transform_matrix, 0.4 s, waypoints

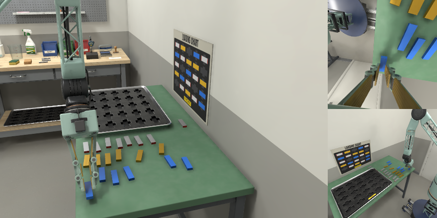R 502 -5 55, 3 -57 -82, 100 5 0, 21. Base. Camera 535 -812 651, 26 88 -39, 96 -28 0
matrix: -0.039 0.999 0.032 0.502 0.819 0.051 -0.571 -0.005 -0.572 0.004 -0.820 0.055; gripper: 0.021
base: 0.000 0.000 0.000

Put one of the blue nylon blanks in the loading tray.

matrix: -0.034 0.999 0.026 0.510 0.817 0.043 -0.576 0.077 -0.576 0.001 -0.817 0.084; gripper: 0.010
